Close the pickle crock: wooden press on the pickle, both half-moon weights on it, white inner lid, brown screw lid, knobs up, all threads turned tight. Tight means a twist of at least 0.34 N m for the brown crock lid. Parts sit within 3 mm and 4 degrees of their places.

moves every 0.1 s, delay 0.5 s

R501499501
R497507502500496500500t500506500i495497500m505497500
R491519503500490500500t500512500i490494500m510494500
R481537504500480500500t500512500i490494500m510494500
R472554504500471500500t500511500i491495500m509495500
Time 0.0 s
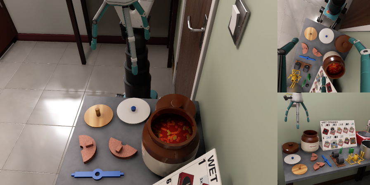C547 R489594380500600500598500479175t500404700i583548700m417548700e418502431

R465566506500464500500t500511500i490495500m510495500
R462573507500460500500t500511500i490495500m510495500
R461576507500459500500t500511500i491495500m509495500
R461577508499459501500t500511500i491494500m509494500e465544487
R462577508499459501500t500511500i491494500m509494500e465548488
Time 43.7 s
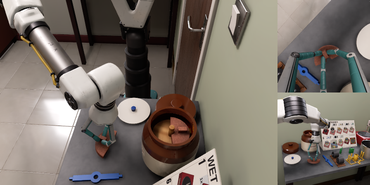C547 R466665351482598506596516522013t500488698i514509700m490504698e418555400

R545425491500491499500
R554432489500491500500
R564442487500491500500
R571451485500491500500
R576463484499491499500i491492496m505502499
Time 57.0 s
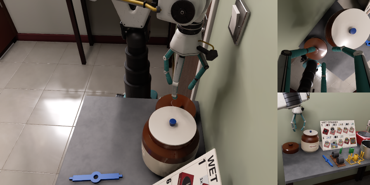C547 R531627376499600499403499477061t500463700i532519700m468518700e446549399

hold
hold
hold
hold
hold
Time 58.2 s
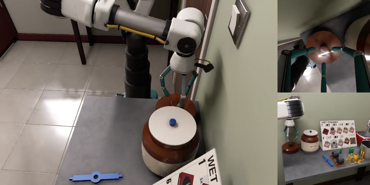C547 R533651387500600500416500446061t500463700i532519700m468518700e447561397

R501505501t500502501i499499501m502499501
Rt500501500i497499500m503498500
Rt500512497i486492496m514492496
Rt500519495i477487492m523486492
Rt500518495i476486491m525486491
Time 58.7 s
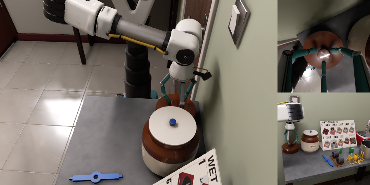C547 R534661386500600500416500446038t500473698i521512697m479512698e448566396

hold
R501491501
R501478501500499500500
R501459501500489500500i477487491
R501438501500471500500e494469503
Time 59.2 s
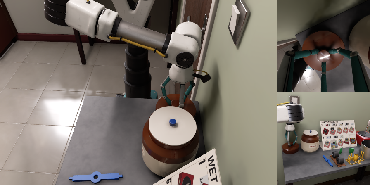C547 R534662386500600500416500446033t500477698i519511698m480512698e448567396

R501422501500455500500e492463505
R500414501500445500500e493463506
R499412499500441500500e495464507
R498413494500439500500e498468507
R495420481500439500500i476488491e499475506
R490432462500439500500e501481505
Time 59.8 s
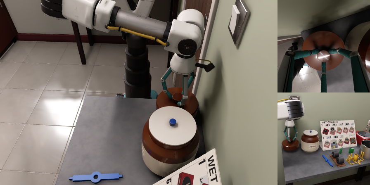C547 R534646386500600500431500428033t500476698i520511698m480512699e447558397

R486448444500445500500
R482462431500456501500
R480476424500471501500
R480489422500484501500
R482500430
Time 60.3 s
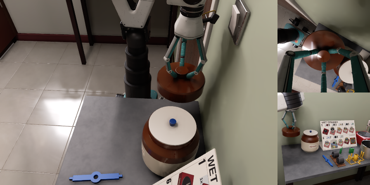C547 R532612379500600500515500401033t500476698i520511698m480512699e445546399

R485509444
R490511464
R495507481
hold
hold
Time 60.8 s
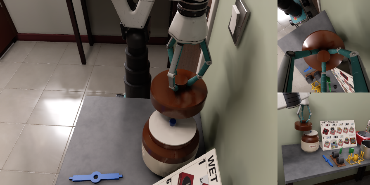C547 R525605351500600501546501411033t500477698i519511698m480512699e452547400

R500498502499500500500
Rt500516495i476489491m524486490
hold
hold
R500505502499500500500
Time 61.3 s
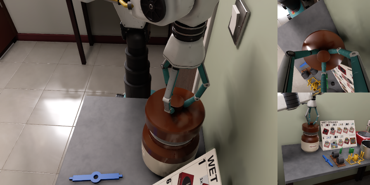C547 R523609341500600501546501411033t500477698i519511698m480512699e456549399

R500513502
R500521501499500500500
R500523501
R500520501
R500515502
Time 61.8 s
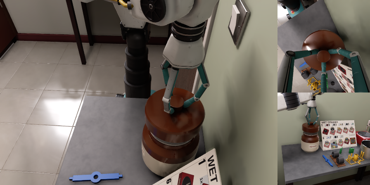C547 R523609341500600500546500411033t500477698i519512698m480512699e455550399

R500507502
hold
hold
R500499501500513500500
R500499501500528500500
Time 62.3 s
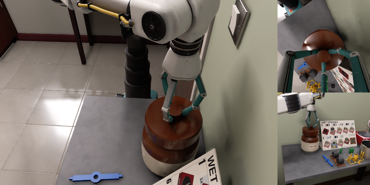C547 R523619341500600499546499411033t500477698i519512698m480511699e453554398

R500499501500546500500
R501499501501559499500
R501499501501567499500i474490491
R501499501500571499500
R501499501500573500500
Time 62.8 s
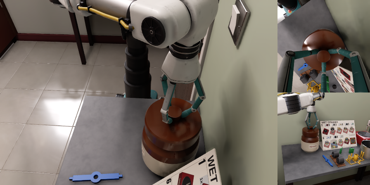C547 R523619341500600499536499407033t500477698i520511698m481512698e453554398

R500499501500573500500
R500499501500573500500
R500499501500573500500
R500499501500573500500
R500499501500573500500i474491491
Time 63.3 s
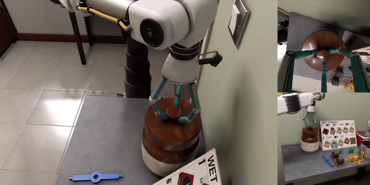C547 R523620341500600500442500418033t500477698i520511698m481512698e453554398

R500499502500573500500
R500499502500573500500e502495502
R501499502500573500500
R501499502500572500500
R501499502500572500500
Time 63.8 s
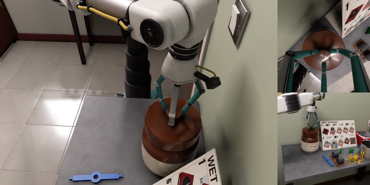C547 R523620341500600500400500495033t500477698i520511698m481512698e453553398

R501499502500572500500
R501499502500573500500
R501499502500573500500
R501499502500573500500
R501499502500573500500
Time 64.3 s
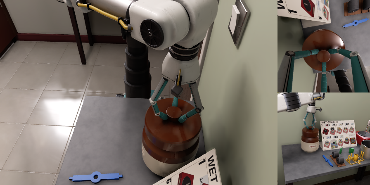C547 R523620342500600500441500581033t500477698i520511698m481512698e453551399

R501499502500573500500
R501499501500573500500
R501499501500573500500
R501499501500573500500t500515496i473492491m523484490
R501499501500573500500
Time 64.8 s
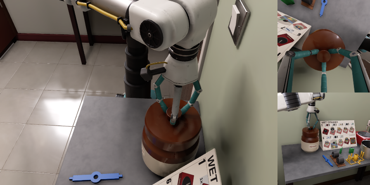C547 R523620342500600500537500593033t500477698i520511698m481512698e454550399

R501499501500571500500
R501498501500564500500
R501500501500553500500t500511497i481493494m519489493
R501499501500535500500t500504499i493498498m507496498
Rt500499500i501500500m500501500
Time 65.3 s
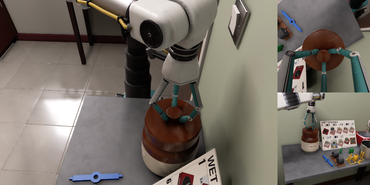C547 R523620342500600500598499519033t500477698i519512698m480511698e454549399

R501498501t500499500i501501500m499501500
R501498501500500500500t500498500i501501500m499500500
R500497501500487500500t500498500i501502500m498500500
R500496501500473500500t500494500i506504500m494503500
R500497501500455500500t500488501i511506501m489506501
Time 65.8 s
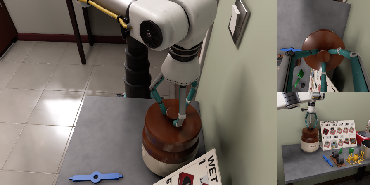C547 R523620342500600500589500454035t500475698i520512698m479512699e454548400

R500498501500441501500t500483501i515508501m486509501
R501499501500433501500t500482501i516509501m484509500
R501499501500429500500t500482500i516509500m484509500
R501499501500428500500t500483500i516509500m484509500
R500499501500427500500t500483500i516509500m485509500
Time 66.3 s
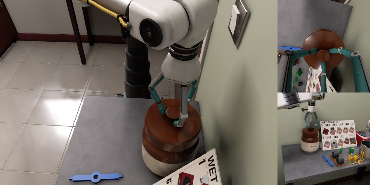C547 R523620342500600500599500483057t500464699i529518699m470517699e454548399

R501499501499427500500t500483500i516509500m485509500
R501499501499427500500t500483500i515508500m485509500
R501499502500427500500t500483500i515508500m485509500
R500499501500427500500t500483500i515508500m485509500
R500499501500427500500t500486500i513508500m487508500
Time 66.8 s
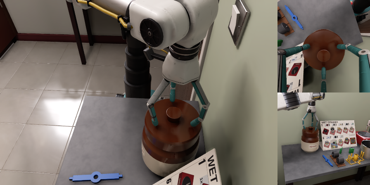C547 R523619341500600500569500572116t500435699i555532700m445532700e454550399

R501499501500427500500
R501499501499427500500i503502500
R501500502499427500500
R501499502500427500500
R500499501500427500500
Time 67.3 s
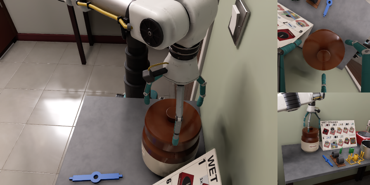C547 R523619341500600500485500599167t500409699i578545700m422545700e454551399

R501499501500428500500
R501499501500429500500
R501499501499436500500
R501501501499447500500
R500508501500465500500
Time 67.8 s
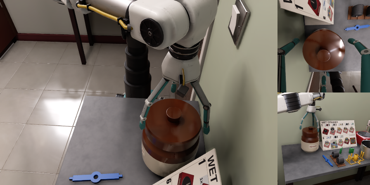C547 R523620342500600500408500540174t500406699i581547700m419547700e453553398

R500517501
R501522501
R501523501t500503500i498499500m501499500
R501517501t500505500i496498500m503498500
R501510502t500505500
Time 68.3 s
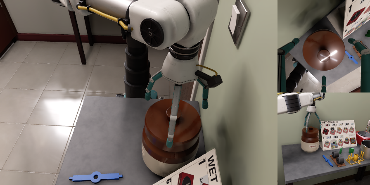C547 R523621342500600500410500457174t500406699i581547700m419547700e453554398

R501504502t500505500i497498500m503498500
Rt500505500i497498500m503498500
Rt500505500i497498500
Rt500505500i497498500m503498500
Rt500499500i497498499m503498499
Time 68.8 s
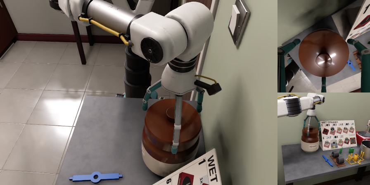C547 R523628341500600500411500454165t500412700i577545700m422545700e453558397

Rt500499500i497498499
R500499501499507500500i501501500m503498500
R501500501499519500500t500509501i491495502m508495502
R501500501500535500500t500525503i471483504m528484504e501498501
R501502500500551500500t500541502i449471500m549470501
R501503500500562500500t500548501i439465497m560463498
R500504500500567500500m560463497
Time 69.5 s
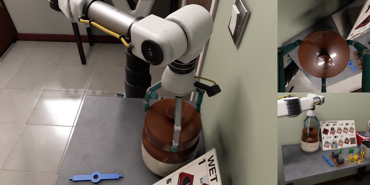C547 R523629342500600500410500456155t500415699i573542699m427542699e452559397

R500505500500569500500i440464497m560462497
R499505500500570500500
R499506501500571500500m559461497
R499507501500571500500
R499508501500571500500
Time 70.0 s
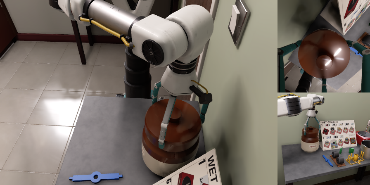C547 R523629341500600500401500511149t500420699i570542700m430543700e453557397

R500509501499570500500
R500510501499570500500
R500511501500570500500
R500511501500570500500t500547501m559463498
R500511501500570500500
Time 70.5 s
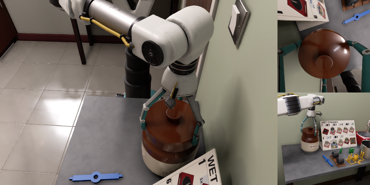C547 R523629341500600500453500588149t500420699i570542700m430543700e454557398

R500511501499570500500e497499500
R500511501500570500500e499497500
R501511501500567500500e500498500
R501511501500561500500e500500499
R501511501500552500500e498503499
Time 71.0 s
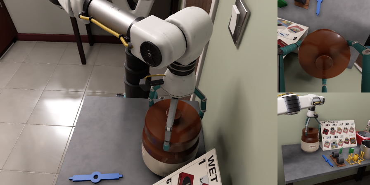C547 R522629341500600500546500589149t500421699i570542700m430543700e454556398

R501510501500543500500
R501510501500535501500
R501510501500527501500
R501510501500520500500
hold
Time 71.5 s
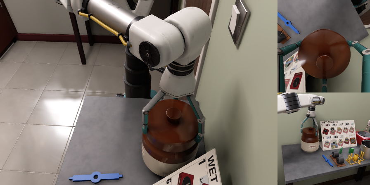C547 R522630341500600500599500517149t500421699i570542699m431544700e454554398

hold
hold
R501510500500502501500
hold
hold
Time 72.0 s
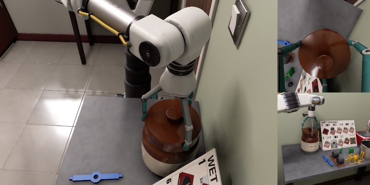C547 R522630341501600500597499475149t500421699i571541699m431545700e453553398

R501504501500501500500t500535502i453474501m543471501
R501499501500500500500t500512502i484491503m515490503
R501498501t500499500i501500500m499500500
Rt500499500i501500500m499501500
Rt500499500i501500500m499501500
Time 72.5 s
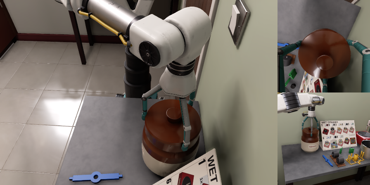C547 R522630341500600500597500474149t500421699i572540699m432545700e454553398

R501497501t500499500i501501500m498501500
R501488501t500494500i504503500m495502500
R501476501t500486500i509506500m489503500
R499458503t500490500i506504500m492501500
R495446506i502501500m496499500
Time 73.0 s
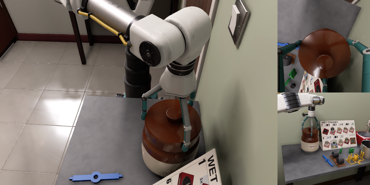C547 R522630341500600500597500474155t500418699i574542699m430546700e453553398

R483445514t500501501i498499501m500498500
R471452521
R466465524
R469476522
R480487515
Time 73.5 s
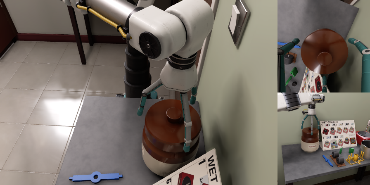C547 R522619342500600500597500474175t500406699i582547699m419548699e453547400

R491493509
hold
hold
hold
hold
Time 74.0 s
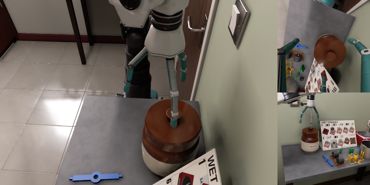C547 R510605349501600499597499474174t500406700i581546700m420547700e438537402

hold
hold
R502500500
hold
hold
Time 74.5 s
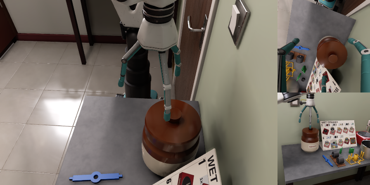C547 R510604350500600500597500474174t500406700i581546700m420547700e437537403

hold
hold
hold
hold
hold
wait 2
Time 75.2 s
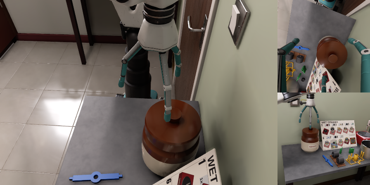C547 R510605349500600500597500474174t500406700i581546700m420547700e438537403

hold
hold
hold
hold
hold
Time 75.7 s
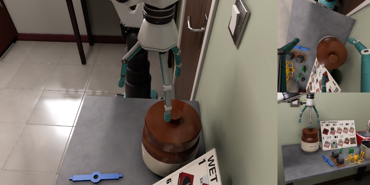C547 R510605349500600500597500474174t500406700i581546700m420547700e438537403

done
